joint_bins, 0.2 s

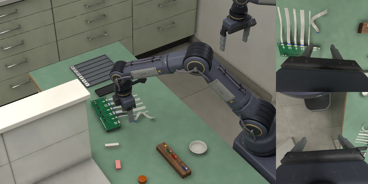R joints -47 31 4 74 -15 91 52, 371 65 284, 0 0 -100, 0 100 0, 110. L joints 29 31 -15 70 -3 71 40, 433 541 78, -1 -11 -99, -99 14 -1, 60. Torso joints 493. Camera -756 1224 1347, 65 -40 -64, -53 -85 -1

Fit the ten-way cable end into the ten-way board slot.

128 128 128 128 128 128 128 255 132 135 133 123 141 139 129 77 128
